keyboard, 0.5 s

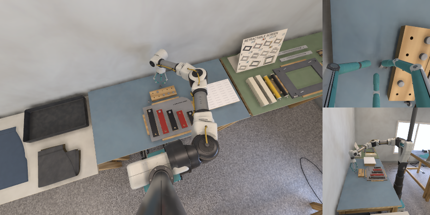R -8 1093 668, -2 99 -12, -11 -13 -99, 30, tips 0 -21 199, 18 11 200, -19 11 199. Base. Camera 1138, 0 93 36, 100 0 0

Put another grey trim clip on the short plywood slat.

> f23 s10
